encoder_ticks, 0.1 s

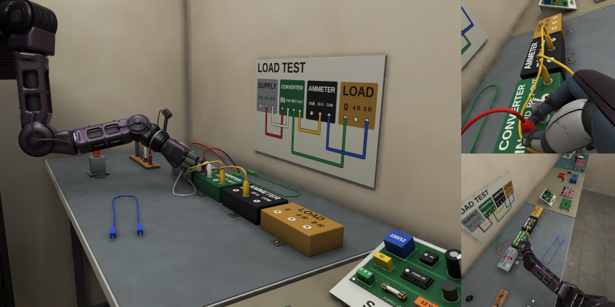R joints -10 0 56 107 -30 -51 121, 221 -575 82, 61 -61 -50, -75 -65 -14, 1, tips 11 29 105, 14 49 107, 6 38 55, -9 35 48, -18 35 44. Torso joints 790. Base. Camera -749 -1009 337, 92 33 -21, 34 -94 0
1937,2045,2684,3262,1705,1465,3428,1,11,29,105,14,49,107,6,38,55,-9,35,48,-18,35,44,790,0,0,2048

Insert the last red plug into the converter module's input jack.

1938,2043,2685,3255,1700,1473,3431,0,14,41,102,15,39,103,6,38,55,-9,35,48,-18,35,44,790,0,0,2048
